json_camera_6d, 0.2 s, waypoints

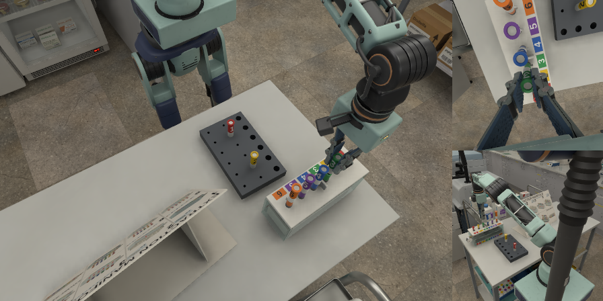R 238 23 673, -1 51 86, -56 -71 42, 14. Base. Camera 792, 0 -51 -86
{"arm": {"position": [0.238, 0.023, 0.673], "rotation": [-0.827, 0.479, -0.294, -0.562, -0.712, 0.422], "gripper": 0.014}, "base": [0.000, 0.000, 0.000]}

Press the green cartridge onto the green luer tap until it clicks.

{"arm": {"position": [0.238, 0.028, 0.682], "rotation": [-0.826, 0.480, -0.295, -0.563, -0.710, 0.423], "gripper": 0.000}, "base": [0.000, 0.000, 0.000]}
